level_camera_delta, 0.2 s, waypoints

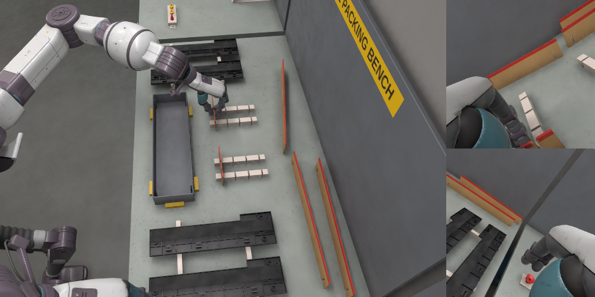R -206 747 141, 0 100 0, 99 0 11, 119, tips 21 -14 152, 30 130 154, 6 130 155. L -29 984 856, 6 100 1, -99 6 -12, 0, tips 22 -47 153, 30 -66 154, 6 -67 154. Base. Camera 1048, 0 82 57, 100 0 0

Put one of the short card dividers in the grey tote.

R500500500t500500500 L500485500t501489497i500507497m500505498 B500500500
